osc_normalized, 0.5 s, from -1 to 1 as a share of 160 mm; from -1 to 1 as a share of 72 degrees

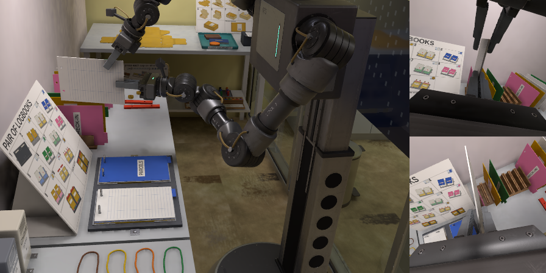R 613 -98 1158, 55 -15 -82, -26 -97 0, 20. L 582 -91 1094, 97 -26 0, -26 -97 0, 2. Base. Camera 613 1293 1616, -20 -87 -46, -98 20 5

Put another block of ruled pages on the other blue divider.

[-0.138, 0.037, 0.196, 0.000, 0.000, 0.000, 0.63, -0.051, 0.067, -0.030, 0.082, -0.016, 0.007, 1.00, 0.000, 0.000, 0.000]
